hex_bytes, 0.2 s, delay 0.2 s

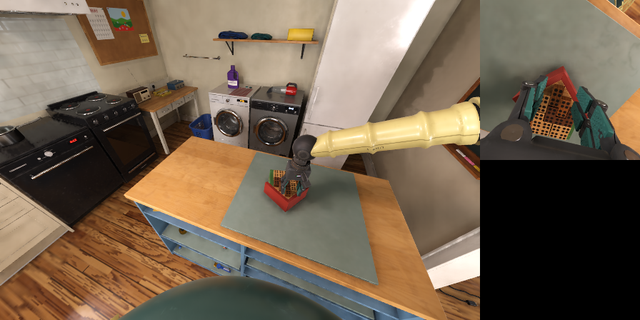R 221 544 450, 0 100 7, -99 -1 16, 55. Base. Camera 698, 0 65 76, 100 0 0

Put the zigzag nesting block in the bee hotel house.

9087DF6787C368680100B800800800
